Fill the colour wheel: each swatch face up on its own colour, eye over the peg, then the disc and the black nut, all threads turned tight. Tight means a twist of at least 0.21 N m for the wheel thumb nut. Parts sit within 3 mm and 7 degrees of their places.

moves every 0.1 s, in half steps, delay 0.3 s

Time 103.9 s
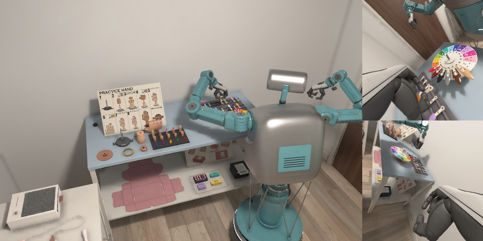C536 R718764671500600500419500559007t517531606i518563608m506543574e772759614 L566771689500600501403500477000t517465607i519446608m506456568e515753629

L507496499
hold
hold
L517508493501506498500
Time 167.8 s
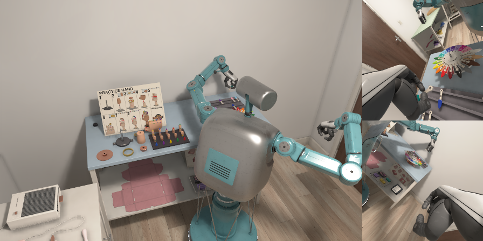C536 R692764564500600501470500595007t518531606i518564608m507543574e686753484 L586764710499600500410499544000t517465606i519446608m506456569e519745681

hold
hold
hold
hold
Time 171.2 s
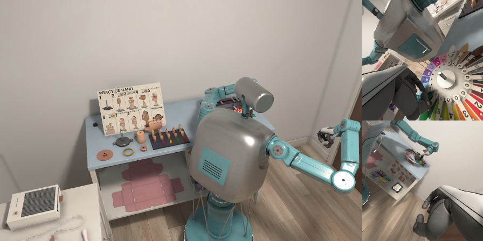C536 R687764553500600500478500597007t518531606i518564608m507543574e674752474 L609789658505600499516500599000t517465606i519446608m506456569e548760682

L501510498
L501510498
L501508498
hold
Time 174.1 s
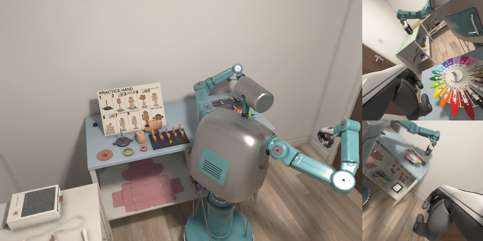C536 R687764553500600500478500597007t518531606i518564608m507543574e674752473 L606770687500600501425500566008t517469606i518437608m506456574e529749685

L487484596502458501500
L491490565502472501500
L497496532502486501500
L499498511
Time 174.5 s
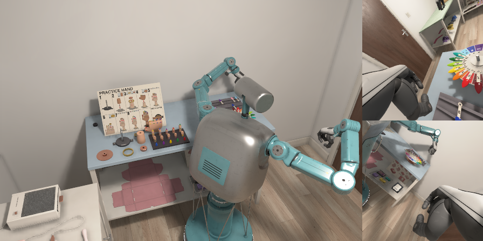C536 R687764553500600500478500597007t518531606i518564608m507543574e674752473 L602765713500600499404500527008t517469606i518437608m506456574e528746684

hold
hold
L501514512502494501500
L502530526500484500500
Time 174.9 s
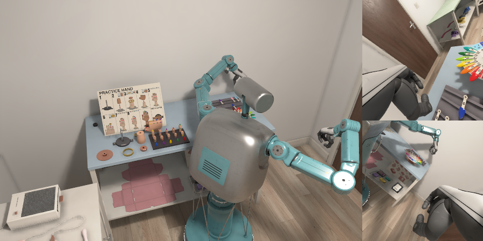C536 R687764553500600500478500597007t518531606i518564608m507543574e674752473 L601764719500600500402500517008t517469606i518437608m506456574e530744684

L503556547501472498500
L503578560501460498500e488524501
L503592560500450500500
L503596551500446500500
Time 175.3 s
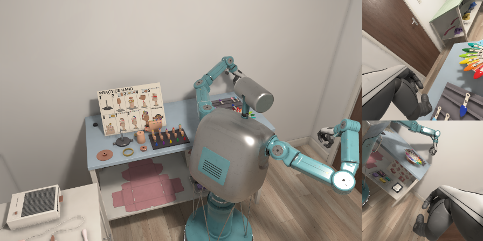C536 R687764553500600500478500597007t518531606i518564608m507543574e674752473 L602768723500600500400500510008t517469606i518437608m506456574e530745684

L501592532503456499500
L501578516503470499500
L502554505501486498500
L501532503
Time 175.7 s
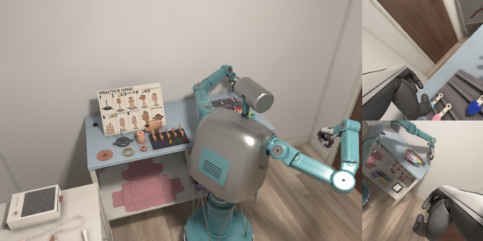C536 R687764553500600500478500597007t518531606i518564608m507543574e674752474 L603787735500600500403500474008t517469606i518437608m506456574e527752684

L500514500
hold
hold
hold
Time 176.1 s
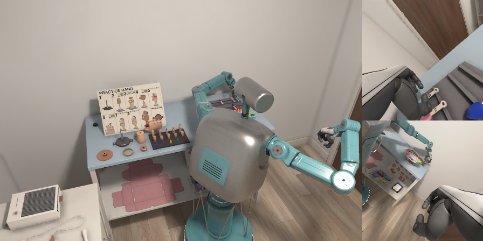C536 R687764553500600500478500597007t518531606i518564608m507543574e674752474 L603798736500600500406501466008t517469606i518437608m506456574e525757684

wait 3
L499500497499496502500
L498502495
L498510495500496500500
L499520497500498500500
L500522500
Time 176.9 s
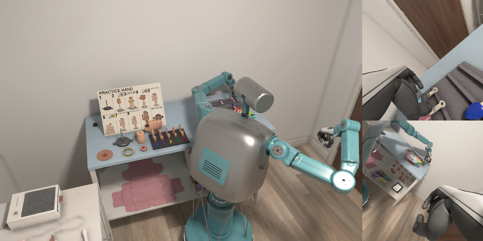C536 R687764553500600500478500597007t518531606i518564608m507543574e674752474 L603798735500600500407500464008t517469606i518437608m506456574e525757684

L502518501
L501512498
hold
L500500500
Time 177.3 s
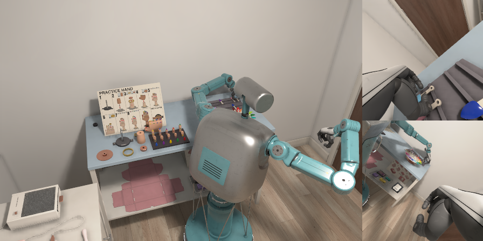C536 R687764553500600500478500597007t518531606i518564608m507543574e674752474 L602802735500600500407500463008t517469606i518437608m506456574e524758684

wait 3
Lt500495500i500505500
hold
Li501505500
Li501505500
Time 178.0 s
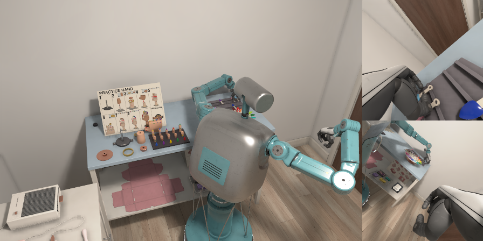C536 R687764553500600500478500597007t518531606i518564608m507543574e674752474 L603803735500600500407500463007t517469606i518437608m506456574e524759684

Li501505500
Lt500499500i500505500
Lt500498500i500505499
Lt500501500i500501499
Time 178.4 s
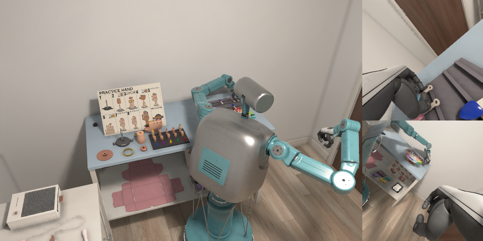C536 R687764553500600500478500597007t518531606i518564608m507543574e674752474 L603802735500600500407500463000t517464606i519443608m506456574e524759684

Lt501499499i501502498m500500498
Lm500500497
L500492500t500497499i500503499m500500497
L500478500m500500497
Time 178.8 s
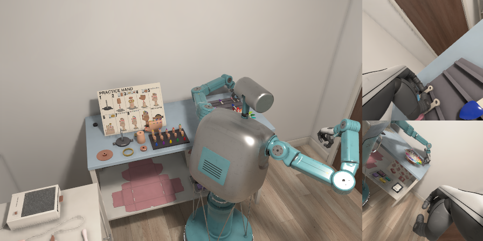C536 R687764553500600500478500597007t518531606i518564608m507543574e674752474 L603802735500600500407500463000t517465607i519446608m506456574e524759684

L497458496500510500500m500500497e501478503
L497438487500530500500
L495428470500552500500
L492434451499568502500
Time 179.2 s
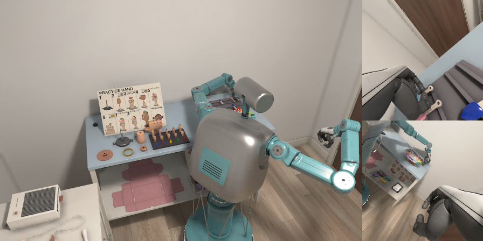C536 R687764553500600500478500597007t518531606i518564608m507543574e674752474 L603799735500600500407500464000t517465607i519446608m506456570e524758684

L488438431499574502500
L487438412498576499500
L483438397498574499500
L480442391499568502500e487484498
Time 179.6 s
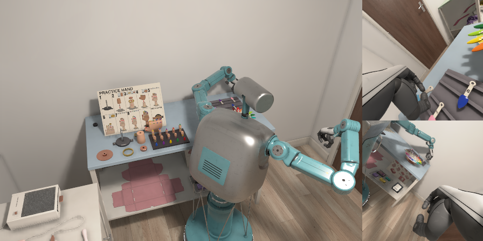C536 R687764553500600500478500597007t518531606i518564608m507543574e674752474 L601785727499600501400499503000t517465607i519446608m506456569e526753684

L481446387499562502500e487484498
L480450386497556501500e489486499
L481460401496546503500e496492500
L486472426496534503500e500494500
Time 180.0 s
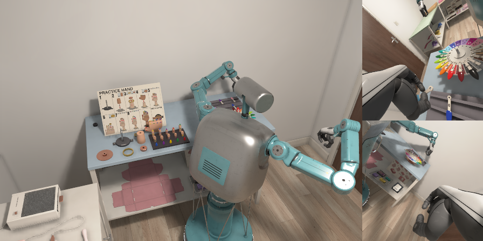C536 R687764553500600500478500597007t518531606i518564608m507543574e674752473 L597772705500600501415500552000t517465607i519446608m506456569e524750684

L492484453497520501500
hold
L498498495
hold
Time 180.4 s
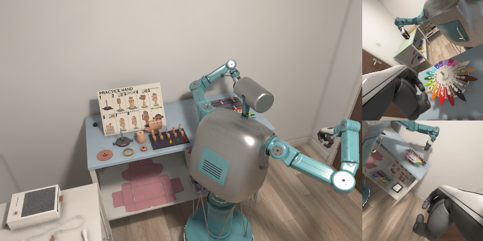C536 R687764553500600500478500597007t518531606i518564608m507543574e674752474 L594765687500600501434500575000t517465607i519446608m506456569e522748684

hold
L506506483500510500500
L516512461500524500500
L527522433500544500500
L533530414500560500500
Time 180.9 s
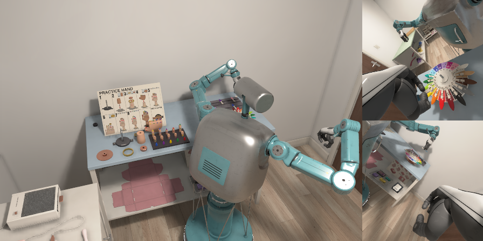C536 R687764553500600500478500597007t518531606i518564608m507543574e674752474 L594764685500600500436500576000t517465607i519446608m506456569e522747684

L533534409500568500500e566514502
L529534416499570497500e572512499
L525532430499572497500e574514495
L521532441499572497500e572506492
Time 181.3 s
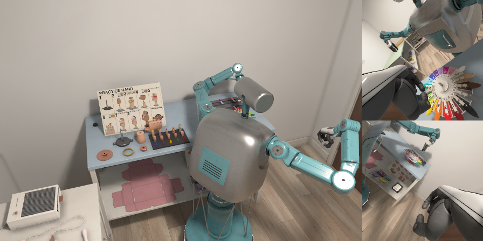C536 R687764553500600500478500597007t518531606i518564608m507543574e674752474 L598768673500600500461500592000t517465607i519446608m506456569e530750685

L518532455498572499500e564486490
L513532466498568499500e553472489
L506544479500550500500e530484493
L503554490501528498500e513498497
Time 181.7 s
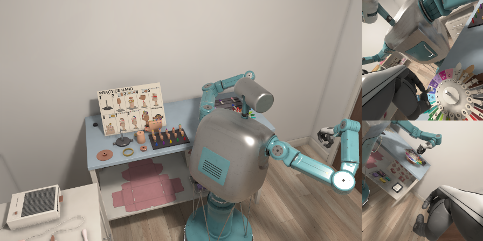C536 R687764553500600500478500597007t518531606i518564608m507543574e674753474 L604776657502600500513500599000t517465607i519446608m506456569e545752684

L501548498498512499500e500502500
L500530500e497498501
L500514500
hold
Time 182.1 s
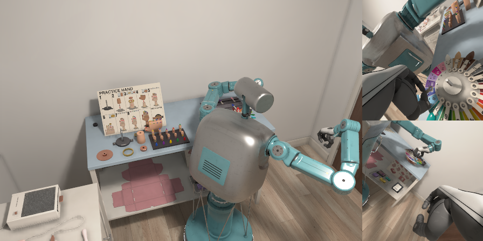C536 R687764553500600500478500597007t518531606i518564608m507543574e674753474 L606785652502600499548500587000t517465607i519446608m506456569e553749682

hold
hold
hold
hold
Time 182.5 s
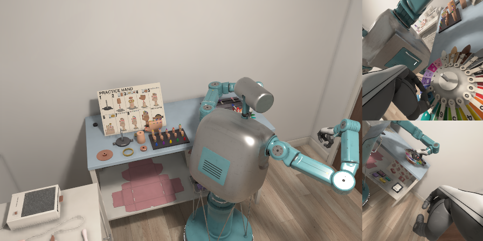C536 R687764553500600500478500597007t518531606i518564608m507543574e674753474 L606789652502600498550501587000t517465607i519446608m506456569e552749682

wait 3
L504502509503498499500
L509504513504498502500
L506504510504498502500
L501504503
L498506499
L499510497
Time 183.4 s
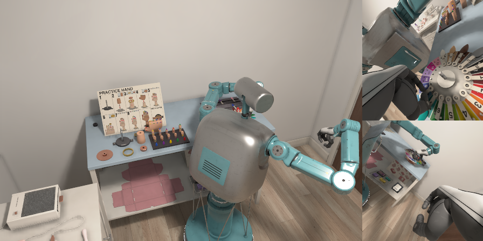C536 R687764553500600500478500597007t518531606i518564608m507543574e674753474 L607789654501600499549500587000t517465607i519446608m506456569e553749682

L501510498
L500510500
hold
hold
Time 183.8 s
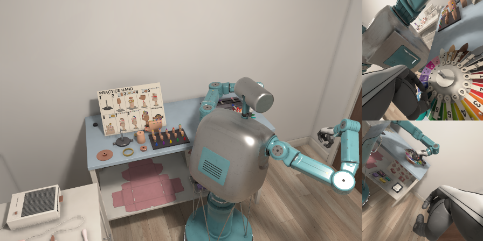C536 R687764553500600500478500597007t518531606i518564608m507543574e674753474 L607791653501600500548499587000t517465607i519446608m506456569e553750682

hold
Lt500499499i500501500
L500500500t500499500i500501500
L500498500t500501500i500499500
Lt500502500i500498500
L502496501t500503500i500497500
Lt500506500i499491500m500500502
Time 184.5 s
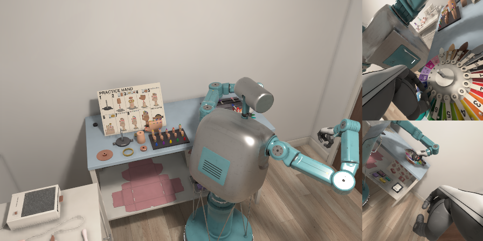C536 R687764553500600500478500597007t518531606i518564608m507543574e674753474 L607792653501600500548499587000t517465607i519446609m506456569e553750682

L500496500t500504500i499492499m500501503
L498494499t500501500m500501504
L500484500
L499470502500498500500t501499500m500500502
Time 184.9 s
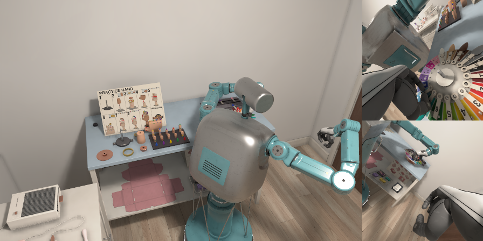C536 R687764553500600500478500597007t518531606i518564608m507543574e674753474 L607791653501600500548499588003t517468607i519442609m506456569e553750682

L499450502500488500500m500499502
L497438505500474500500e483466503
L496450516500454500500e461470507
L493468528500436500500
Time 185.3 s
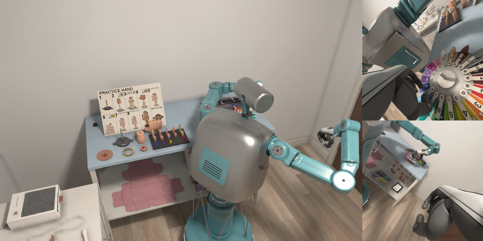C536 R687764553500600500478500597007t518531606i518564608m507543574e674753474 L607788654501600500548499588007t517469607i518437608m506457573e553749682

L488478541500428500500
L486478549500426500500
L483478559500426500500
L480478566498428499500e422488498
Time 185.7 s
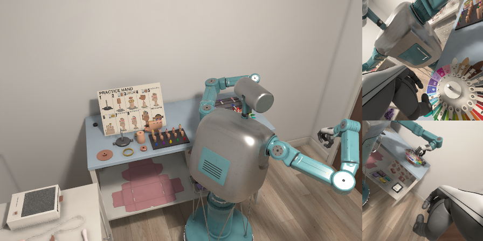C536 R687764553500600500478500597007t518531606i518564608m507543574e674752474 L606777657501600501518499598007t518469607i518436608m506456574e545743683

L477478576498428499500
L474478586500426500500
L473478596500426500500
L471476604500428500500
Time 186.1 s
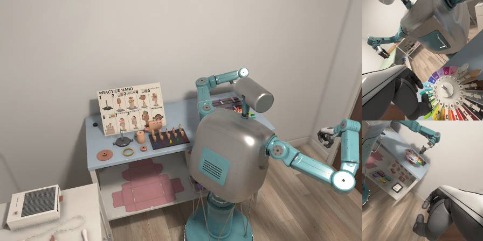C536 R687764553500600500478500597007t518531606i518564608m507543574e674752474 L602773669501600501464499593007t518469607i518436608m506456574e530742684

L469476610500430500500
L469478605501436498500e471486492
L475484584501452498500e482488495
L484488557502468501500
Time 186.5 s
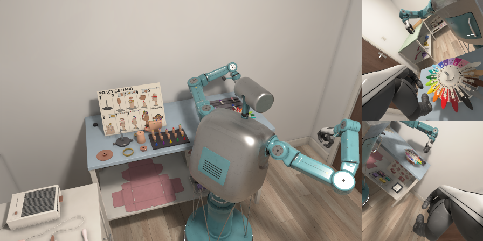C536 R687764553500600500478500597007t518531606i518564608m507543574e674752474 L597768689500600500421500561007t518469607i518436608m506456574e517741683

L493496530502484501500
hold
hold
L500502500
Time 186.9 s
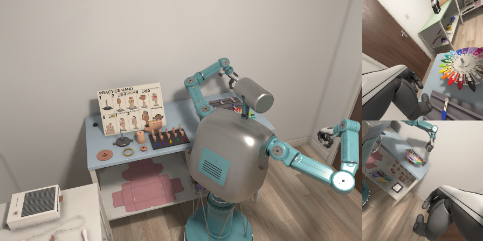C536 R687764553500600500478500598007t518531606i518564608m507543574e675753474 L592764707500600500404500528007t518469607i518436608m506456574e513739681

hold
hold
L503524499500486500500
L505554498499468502500
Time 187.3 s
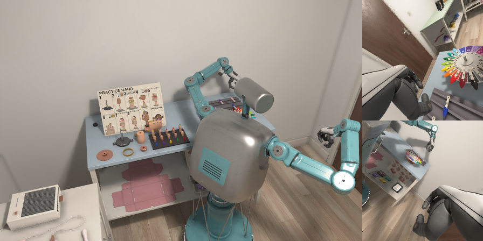C536 R687764553500600500478500597007t518531606i518564608m507543574e675753474 L591764708500600501403500526007t518469607i518436608m506456574e513739681

L507590499499446502500
L507612499500432500500
L505614498501434498500
L504602497501446498500e476518490
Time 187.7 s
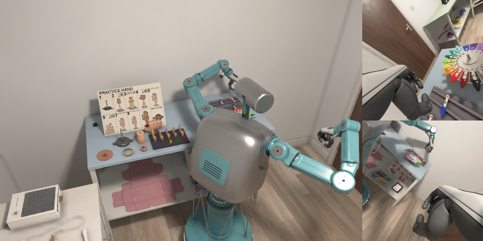C536 R687764553500600500478500597007t518531606i518564608m507543574e675753474 L592769708500600500401500515007t518469607i518436608m506456574e510741681

L503574499499470497500
L500544500
L500520500500498500500
L500506500
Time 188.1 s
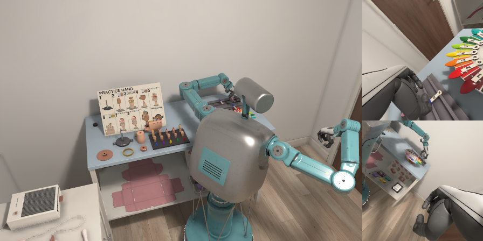C536 R687764553500600500478500597007t518531606i518564608m507543574e675753474 L593792708499600500405499470007t518469607i518436608m506456574e502747678

hold
hold
hold
hold
